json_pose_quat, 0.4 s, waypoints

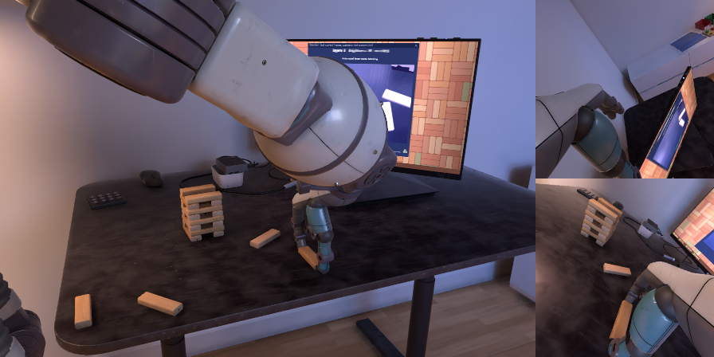R 586 -318 20, -1 0 -100, 16 99 0, 47, tips 21 11 153, 21 104 154, 9 54 93. L 814 33 599, 0 0 -100, -100 0 0, 119, tips 21 14 152, 30 -130 154, 6 -130 154. Camera 142 -918 424, 47 82 -32, 86 -50 -1
{"right": {"position": [0.586, -0.318, 0.020], "rotation": [0.002, -0.080, -0.997, 0.001], "gripper": 0.047, "thumb": [0.021, 0.011, 0.153], "index": [0.021, 0.104, 0.154], "middle": [0.009, 0.054, 0.093]}, "left": {"position": [0.814, 0.033, 0.599], "rotation": [0.002, 0.707, -0.708, -0.001], "gripper": 0.119, "thumb": [0.021, 0.014, 0.152], "index": [0.030, -0.130, 0.154], "middle": [0.006, -0.130, 0.154]}}

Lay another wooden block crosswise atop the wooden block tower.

{"right": {"position": [0.587, -0.317, 0.030], "rotation": [0.003, -0.080, -0.997, 0.003], "gripper": 0.031, "thumb": [0.021, 0.021, 0.153], "index": [0.022, 0.094, 0.154], "middle": [0.009, 0.054, 0.088]}, "left": {"thumb": [0.021, 0.013, 0.152]}}
